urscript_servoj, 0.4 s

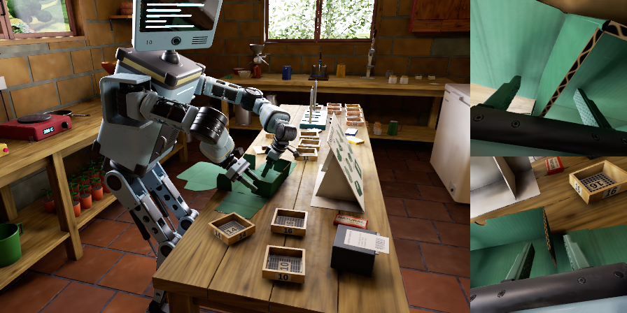R joints 111 20 -131 120 -164 91 134, 486 -129 813, 81 -13 -57, -17 -99 -2, 50. L joints 99 14 -97 65 96 -91 -137, 491 103 779, -39 7 -92, -14 -99 -2, 90. Torso joints 422. Base. Camera 713 -1303 1406, -24 90 -37, 97 25 -2
servoj([1.9308, 0.3538, -2.2825, 2.0886, -2.8664, 1.5855, 2.3342]) # right
rq_move(140) # right
servoj([1.7241, 0.2510, -1.6921, 1.1413, 1.6706, -1.5945, -2.3853]) # left
rq_move(47) # left
set_torso([0.422])
set_base([0.000, 0.000, 0.0000])

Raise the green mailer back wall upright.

servoj([1.9424, 0.3653, -2.2645, 2.1171, -2.8336, 1.5817, 2.3214]) # right
servoj([1.7154, 0.2349, -1.6954, 1.1023, 1.6789, -1.6069, -2.4097]) # left
set_base([0.000, 0.000, -0.0003])
